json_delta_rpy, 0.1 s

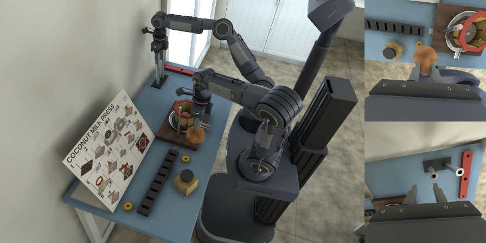R 611 -345 197, -1 1 -100, -20 -98 -1, 42. L 334 101 223, 0 1 -100, -13 -99 -1, 25. Base. Camera 303 865 1005, 9 -69 -72, -98 -19 7

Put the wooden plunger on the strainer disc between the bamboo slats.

{"right": {"position": {"x": 4.8, "y": -8.7, "z": -0.2}, "rotation": {"roll": -0.2, "pitch": -0.1, "yaw": 1.0}}, "left": {"position": {"x": 6.9, "y": -25.8, "z": 3.3}, "grip": 0.00}}
